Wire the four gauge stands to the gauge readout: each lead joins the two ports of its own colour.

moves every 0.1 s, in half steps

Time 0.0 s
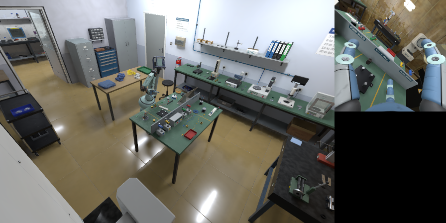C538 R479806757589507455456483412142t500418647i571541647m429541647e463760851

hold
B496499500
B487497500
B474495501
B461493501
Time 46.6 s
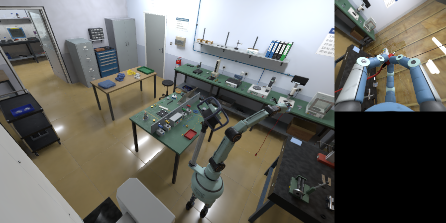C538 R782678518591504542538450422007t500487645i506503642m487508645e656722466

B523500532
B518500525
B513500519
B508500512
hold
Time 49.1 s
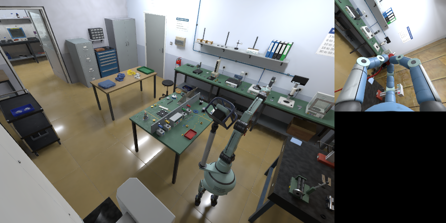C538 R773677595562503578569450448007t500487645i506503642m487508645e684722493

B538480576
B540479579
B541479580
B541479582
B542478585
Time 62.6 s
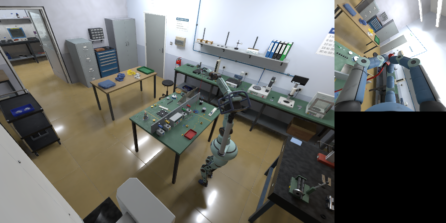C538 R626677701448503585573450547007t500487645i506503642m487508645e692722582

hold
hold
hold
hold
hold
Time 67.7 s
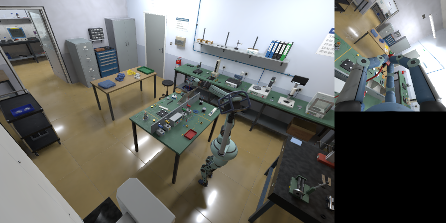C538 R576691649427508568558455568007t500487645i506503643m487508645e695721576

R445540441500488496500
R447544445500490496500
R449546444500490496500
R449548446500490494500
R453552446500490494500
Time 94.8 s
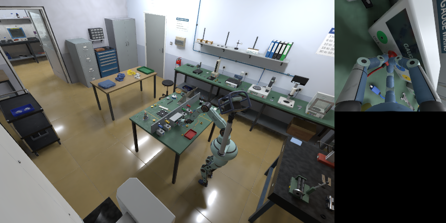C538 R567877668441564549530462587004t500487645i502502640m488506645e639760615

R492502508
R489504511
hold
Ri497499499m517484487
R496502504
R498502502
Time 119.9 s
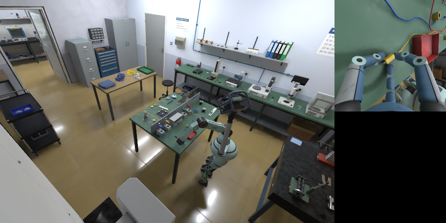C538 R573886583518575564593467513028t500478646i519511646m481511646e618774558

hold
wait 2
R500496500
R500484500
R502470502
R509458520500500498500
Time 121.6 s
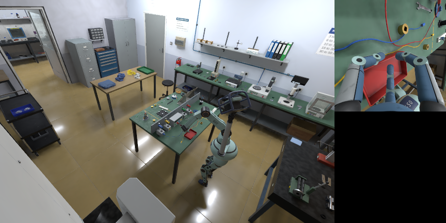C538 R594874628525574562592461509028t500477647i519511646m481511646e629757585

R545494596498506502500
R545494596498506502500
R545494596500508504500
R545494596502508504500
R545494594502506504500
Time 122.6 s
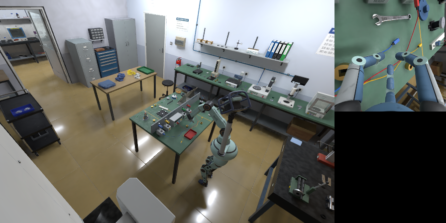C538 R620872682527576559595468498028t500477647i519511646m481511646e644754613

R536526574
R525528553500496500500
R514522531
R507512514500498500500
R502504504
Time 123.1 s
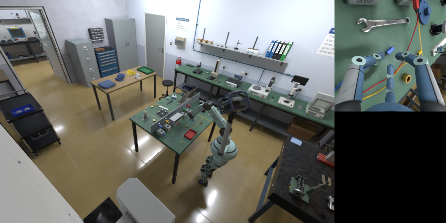C538 R625878693526577559595468500028t500477647i519511646m481511646e646759621

hold
hold
R502508508
R507516520
R511524527
R513528529500502500500
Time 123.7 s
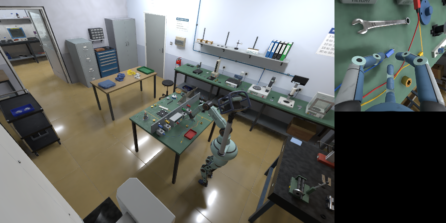C538 R626881696526577559595468500028t500477647i519511646m481511646e646761624

R511526521
R507520514
R502518508
R502516506
R502508504
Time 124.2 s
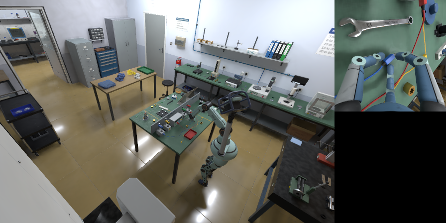C538 R628886700526577559595468499028t500478646i519511646m481511646e645766628

hold
R502504500498500498500
hold
Rt500498501
hold
R502506500t500502500i496498499m504497499
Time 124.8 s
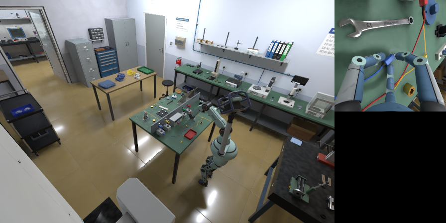C538 R628886700526577558595468500027t500479646i519511646m481511646e645766628

R502508500t500503499i495497498m505497498
R502508500t500504499i494496498m506496498
Rt500503499i495497498m505497498
R502504500
Rm503498499
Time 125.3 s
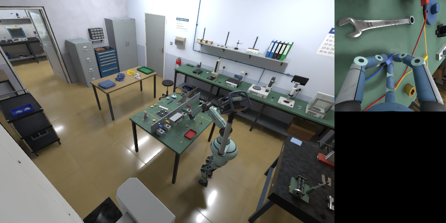C538 R628887700526577558595468500015t500484644i513507644m487508644e645767628

hold
R502504498508500496500i499499500
R502504496520500491500t500501500
R500504494527500487500
R498504496531500484500i499500500
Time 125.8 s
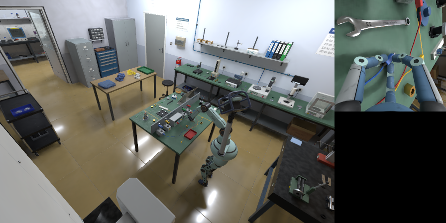C538 R628887700529570565593464496013t500485644i512506644m488508645e641770627

R498498496525500487500m502497499
R500490500514500493500i499500500
R500478502t500501500m501498499
R502468502t500500501i502501501m499499500
R502468500
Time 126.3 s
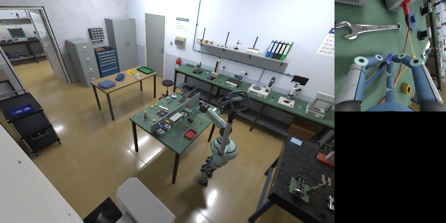C538 R628884700534557575591459491013t500484645i511506644m488507645e639771625

R500474500t500501500m500499500
R500484502
hold
R500498500
hold
hold
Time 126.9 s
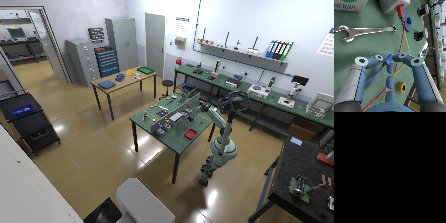C538 R628879700534557575591459491015t500484645i513507645m486507645e640768624

R492494494502490500500t500504498i496498498m505497498
R481488489502480498500t500505498i495497498m507496497
R473480483502472498500t500505498i495497498
R469478480502468498500t500505498
R467478478504464498500t500505498i498499499m504494498
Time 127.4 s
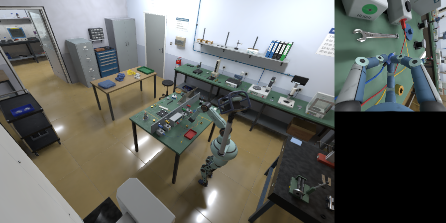C538 R622875697520556581590458507009t500485645i508505643m489508644e641763621

R465480476502462498500
R463480476500462500500t500505498
R463482478500464500500i499499500m504493497
R463486476500464500500
R463488476500464502500
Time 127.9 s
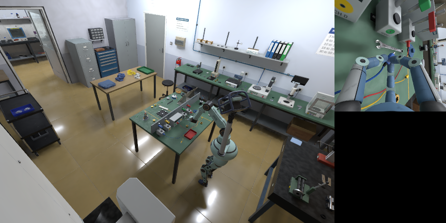C538 R611870691492555583582456537007t500485645i507504642m489508645e644756617

R461492476498464502500
R461496478496464500500t500508497i497499499m506492496
R461500478496464500500t500509496i495498497m508490494
R459502476496464500500t500507497i498499499m506491496
R459508476496464500500t500509496i497498498m509490494
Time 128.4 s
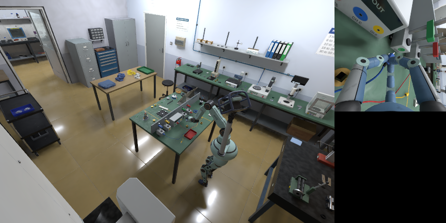C538 R600869684465557575566458563005t500486645i504503641m489508645e647753616

R457512476496464500500t500510495i497498498m511489492
R455516476496464498500t500512494i495497497m513487491
R455518476496464498500t500513493i494496496m514486489
R457520476496464498500t500514492i493496495m515485488
R459522478496466496500i494496496
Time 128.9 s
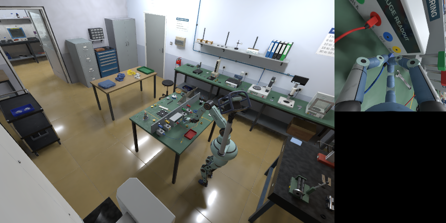C538 R587874677444560557541460582004t500487645i503502640m489507645e647756619

R465520482496470496500i495497497
R473516485498478498500
R486508493498488500500
Rt500509495i502501501m509487492
R500500500i502501502
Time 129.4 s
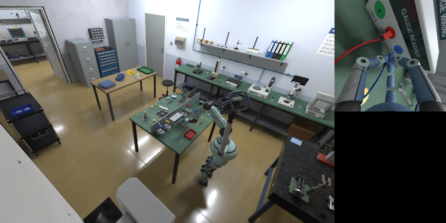C538 R581877673436562546526461588003t500487645i502502640m489507645e646758621

hold
Rt500510495
R498500502
R494498506502506500500
R488498509502514500500
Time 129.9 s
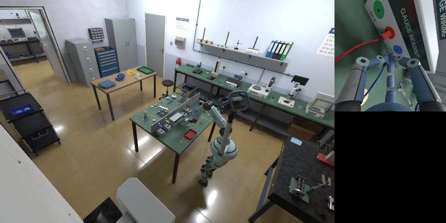C538 R580877674436562546526461588005t500486645i504503642m489507645e646759621

R484498509502516502500
R484500509502514502500
R487500511
R489500511500504500500
R490500508m508486492
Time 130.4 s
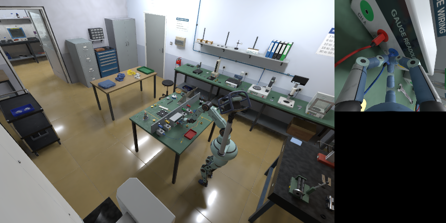C538 R577877677441561554536460584005t500486645i505503642m489507645e643760619

R488500509t500511494i495497496m509486492
Rt500513494i493496495m511485491
Rt500514493i492496494m514484489
R496500504t500515492i494497496m515484488
hold
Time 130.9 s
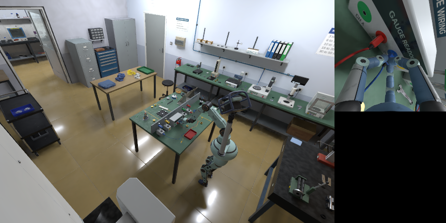C538 R576877677442561554536460584003t500486645i502501640m488506645e642761619

hold
R492502508
R489504513i496497498
hold
hold
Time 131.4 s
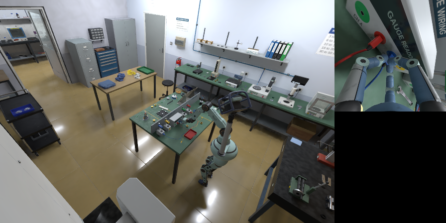C538 R575877678442561554536460584003t500486645i501501639m488506645e642761620

R496502504t500516491i497498498m516485487
R498500502
R500500500i498499499
R502500500
R502500500
Rt500511494i504502503m510487492
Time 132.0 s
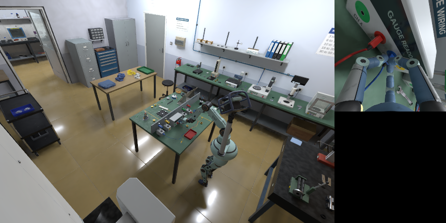C538 R575877678441560554536460584003t500486645i502501640m488506645e642761620

Rt500512494
hold
Rt500509496i498499498m508492495
Rt500503498i498499498m503497498
R498498502t500499500i499500499m499500500
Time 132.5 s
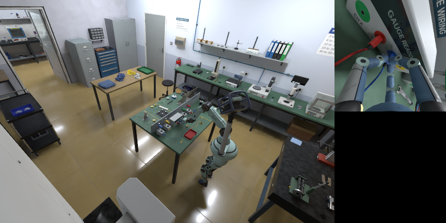C538 R575877678441560554536460584005t500486645i503502641m488507645e642761620

Rt500496500i503502501m497501500
R500500500t500495500i505503501m496502500
Rt500493500i511506503m494503500
Rt500496501i511506504m495503501
Ri510506504
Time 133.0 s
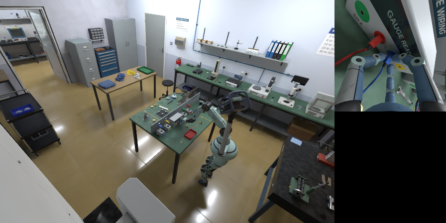C538 R575877678442560554536460584023t500478646i514508644m482510646e642761620

R502498498t500499501i507504503
R508488494
R515474487
R529462485500504498500
R545456486498508498500
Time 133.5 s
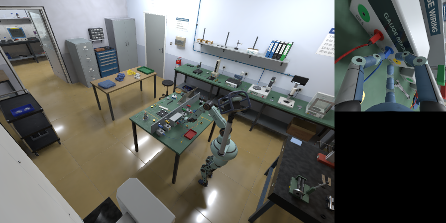C538 R579872676442561555537460584028t500478646i519511646m481511646e645756617

R564466501498518498500
R579480520498528496500
R584494534498532492500
R586502540496536492500
R584504540496538494500
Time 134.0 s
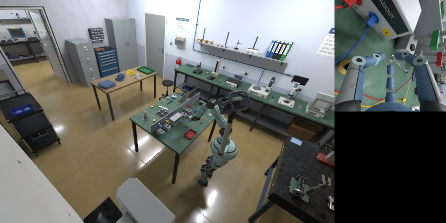C538 R600867682460564565555460574028t500478646i519511646m481511646e653748615

R586504540496538494500
R584504538496538494500
R584504540496538496500
R582504540496538496500
R582504540496538498500
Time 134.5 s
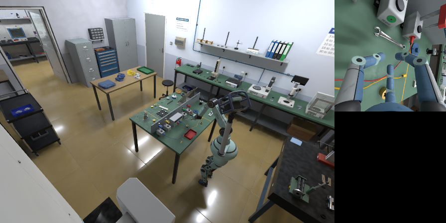C538 R626868694489569572577461550028t500478646i519511646m481511646e657747619

R580504538496538498500
R578504538496538500500
R578504538496538500500
R576504536496536500500
R576508536496538502500
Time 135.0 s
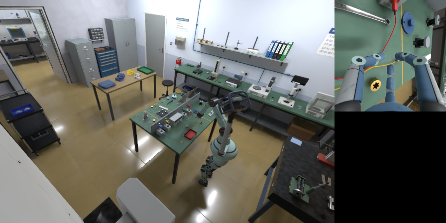C538 R648870704513572568590463522028t500478646i519511646m481511646e662748624

R572512536496538504500
R566522535494536504500
R560532529494532504500
R543532522494524504500
R527526515496518502500
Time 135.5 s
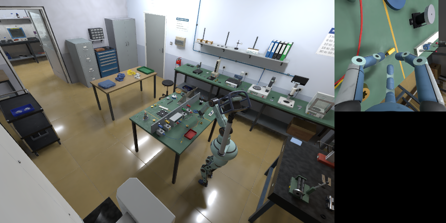C538 R663876711527576559594467499028t500478646i519511646m481511646e666754633

R514514507
R504504502
R500500500500500500500
hold
R500500500
R500502500
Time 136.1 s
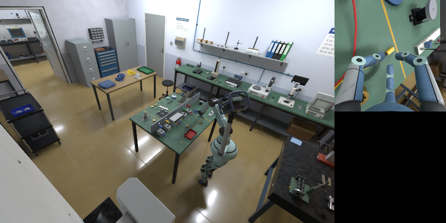C538 R665878712529576557594467495028t500478646i519511646m481511646e666756635

R504508508
R509516520
R513522527500502502500
R515526527
R513524521
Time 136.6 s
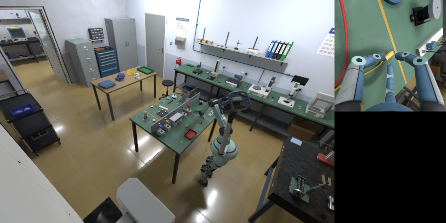C538 R668883717529577557595468494028t500478646i519511646m481511646e667761639

R507518514500500500500
R502516510
R502516506
R502510502
R502504500t500499501
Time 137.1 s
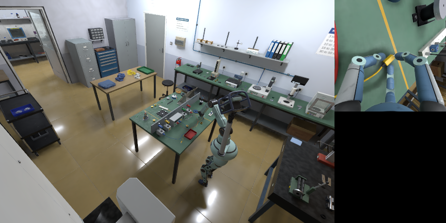C538 R669887720529577557595468494027t500479646i519511646m481511646e667764642

Rt500498501
Rm499500500
Rt500498501m500499500
R502506500t500502499i496498498m505497498
R502508500t500504498i494496497m507496497
R502508500t500503499
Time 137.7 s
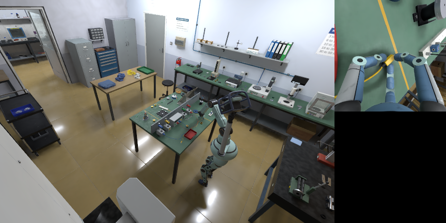C538 R669887720529577557595468494018t500483644i515508644m486508644e667764642

R500506500
R500504500t500500501i498499500
hold
hold
R502504498506500496500t500500501i499500500m502498500
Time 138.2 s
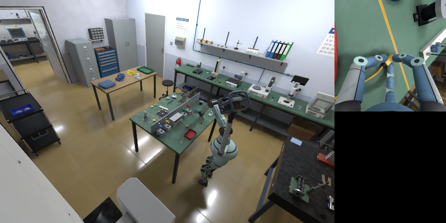C538 R669887720529576558595468494014t500484644i512507644m487508644e667765642

R502504496517500489500
R500506496527500485500
R498506496531500482500t500500501i498499500m503497499
R498500498525500487500
R500490500512500493500t500501501
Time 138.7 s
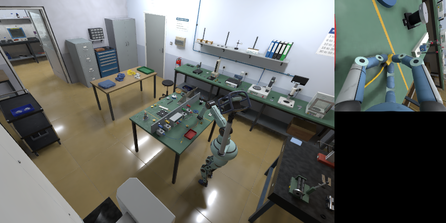C538 R669887719537558572591460486012t500484645i511506644m488508645e661770642

R500478502t500502500m503497499
R500468502t500502499i501500501m501498500
R502468502t500502499m500498500
R502474500
R500484500m501498499
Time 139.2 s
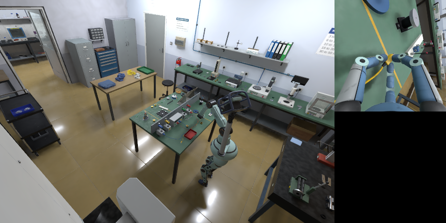C538 R669880720537558573590460486013t500484645i511506645m487508645e662765640

hold
hold
hold
R488494495500494498500t500505498i496498498m505496497
R473486485500484498500t500506498i495497498m507495497
R455478476500474498500i495497498
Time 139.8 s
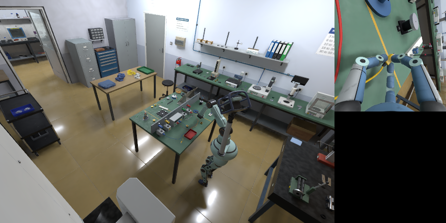C538 R666878718534558574591459491010t500486645i509505643m488508645e661763638

R442474471500466498500m506494497
R434472469500462500500t500506498i498499499
R432474467500462500500i498499499m506493496
R430480465498462500500t500508496i496498498m508492495
R430484467498462502500t500507497i498499499m507492496
